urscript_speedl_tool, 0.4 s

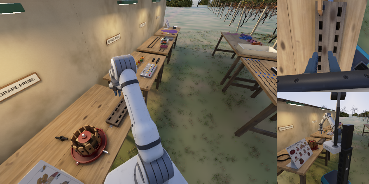R -185 645 686, -1 100 0, 97 1 -25, 24. Base. Camera 844, 0 67 75, 100 0 0

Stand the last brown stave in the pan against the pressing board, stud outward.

speedl(in_tool([0.227, 0.007, 0.024, 0.00, -0.01, 0.26]), a=5)
rq_move(200)
set_base([0.000, 0.000, 0.000])
